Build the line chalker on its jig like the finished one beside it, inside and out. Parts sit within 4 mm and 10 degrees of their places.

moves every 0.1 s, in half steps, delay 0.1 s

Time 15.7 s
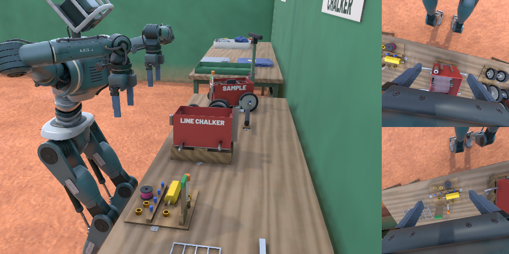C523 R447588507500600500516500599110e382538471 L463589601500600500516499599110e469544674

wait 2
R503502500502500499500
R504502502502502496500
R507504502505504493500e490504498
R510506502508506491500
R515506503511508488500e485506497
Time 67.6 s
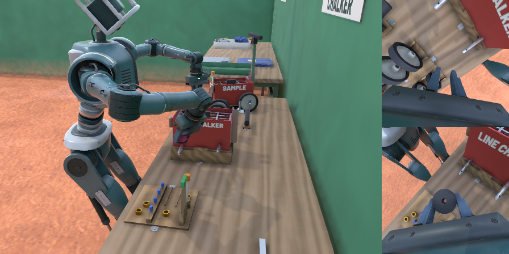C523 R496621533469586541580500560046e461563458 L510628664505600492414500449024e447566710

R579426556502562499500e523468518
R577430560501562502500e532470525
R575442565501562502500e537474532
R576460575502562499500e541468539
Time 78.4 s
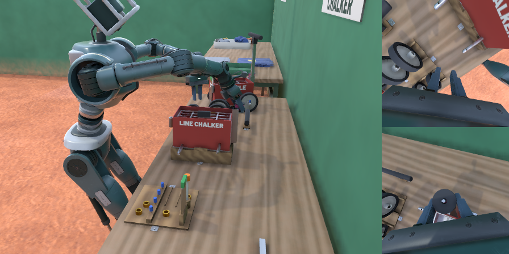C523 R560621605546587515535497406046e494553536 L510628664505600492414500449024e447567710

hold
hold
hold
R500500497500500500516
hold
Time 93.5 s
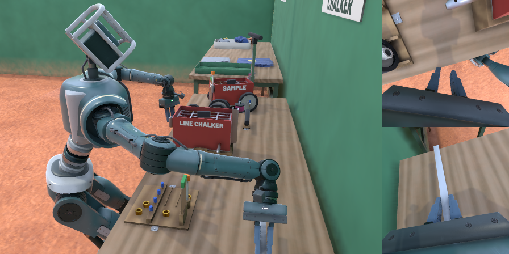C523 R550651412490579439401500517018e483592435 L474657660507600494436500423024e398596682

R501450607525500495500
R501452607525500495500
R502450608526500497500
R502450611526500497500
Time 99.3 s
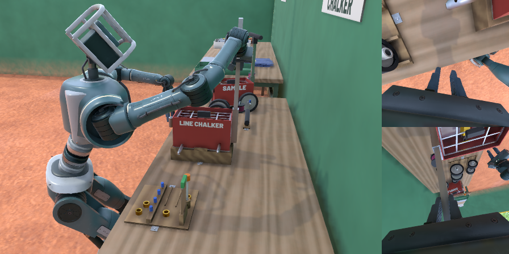C523 R552571591512570571401500517018e508567497 L474657660507600494436500423024e398596682

hold
R499508498
R499516498
R500532500
R500542500
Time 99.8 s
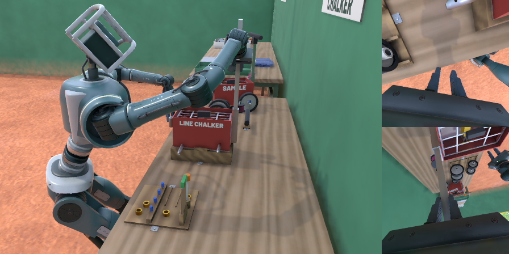C523 R552573591512570571401500517018e508568496 L474657660507600494436500423024e398596682

R500554500
R500558500
R500566500
R503574497
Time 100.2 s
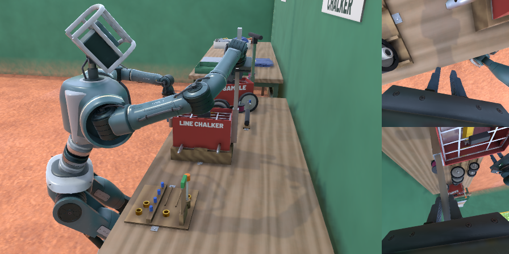C523 R552582591512569571401500516018e510572492 L474657660507600494436500423024e398596682

R503574497
R502570496
R502568496
R502562496
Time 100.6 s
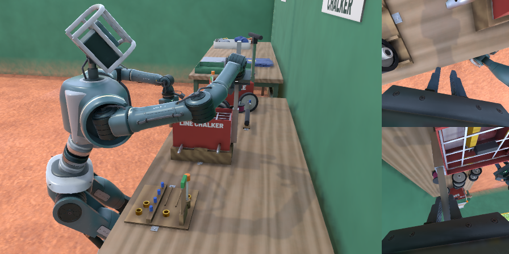C523 R552596592512569571401500516018e511579489 L474657660507600494436500423024e398596682

R502552496
R500542494
R500526494
R500516494
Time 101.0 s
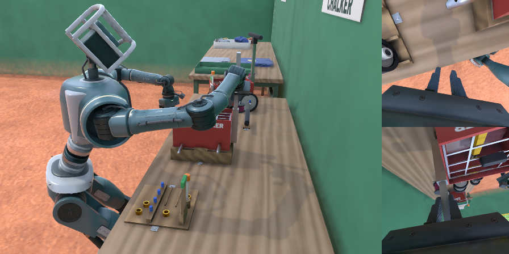C523 R552606592511569571401499516018e512584488 L474657660507600494436500423024e398596682

hold
R500502494
hold
hold
R500498500500500500500
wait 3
R499500498500500500514
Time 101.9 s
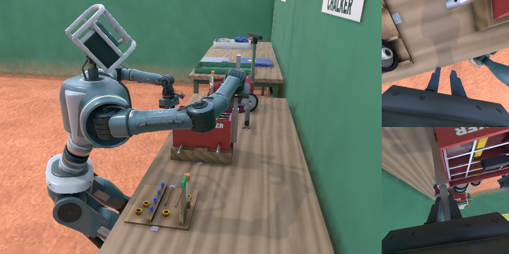C523 R552608592511569571401499516018e512585487 L474657660507600494436500423024e398596682

hold
hold
hold
hold
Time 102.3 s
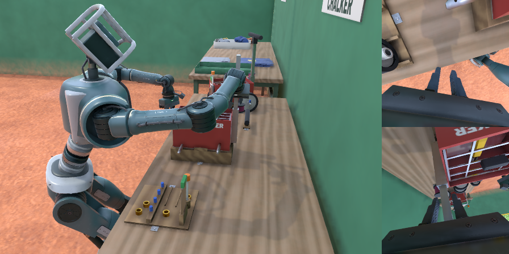C523 R552608592511569572401499516032e512585487 L474657660507600494436500423024e398596682

hold
hold
R500498494 L500492500
R500492487499500498500 L500482500
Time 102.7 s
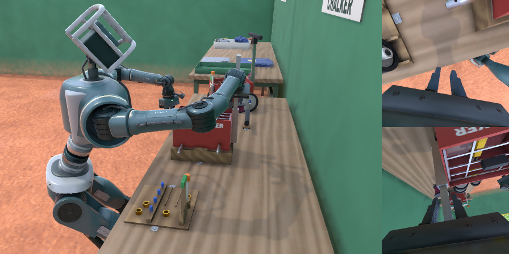C523 R552608591511569571401499516032e512585487 L474657660507600494436500423024e398596682

R497478474 L500474500
R494466465 L500472500
R492458457 L500474500
R493456454 L500478500
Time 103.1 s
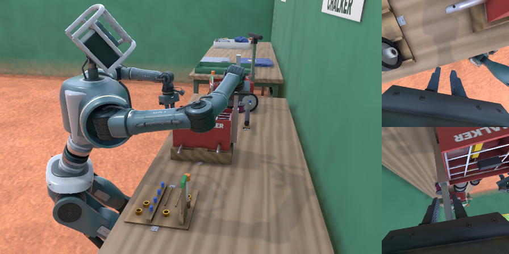C523 R551603586512569571401500517032e511583483 L474652660507600494436500423024e398595682

R495464463 L500488500
R495476475
R498488488
hold
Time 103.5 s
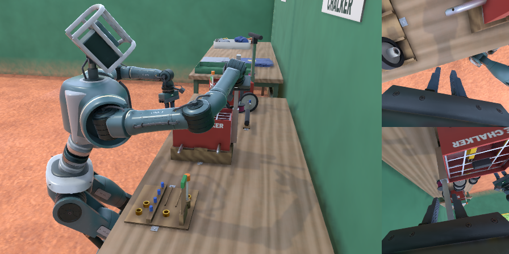C523 R550597579512569571401500516032e510581477 L474650660507600494436500423024e398595682

hold
hold
L500498500 B500500499
B500503493
B500509482
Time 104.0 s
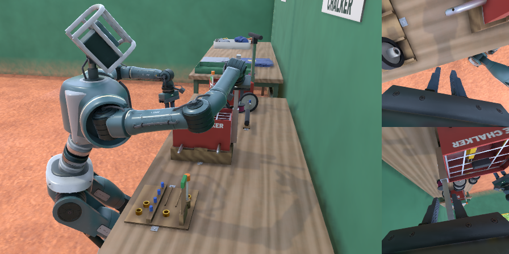C523 R550596579512569571401500517032e509581477 L475650660507600494436500423024e398595682

B500516468
B500522454
B501527443
B501531434
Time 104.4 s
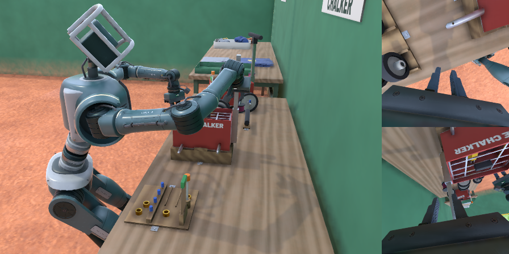C523 R550596568521569569404500529032e497581472 L486650658506600494427500432024e413595690

B502534428
B502536424
B502537422
B501536424
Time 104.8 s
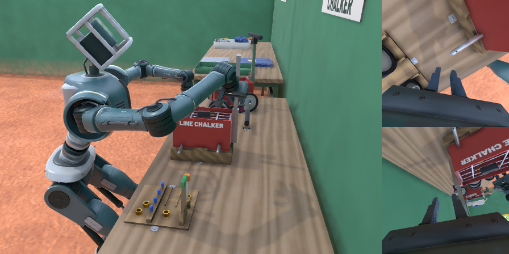C523 R549596553533569564411500546032e481581469 L502650653505600493416500446024e432595697

B501534428
B501531435
B501527443
B501522454
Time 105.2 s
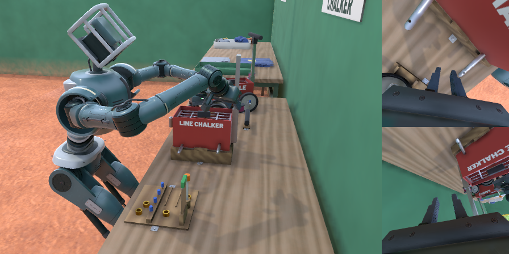C523 R543596537546569556422500563032e459581468 L517650645503600492407500464024e459595701

B501516467
B500509481
hold
hold
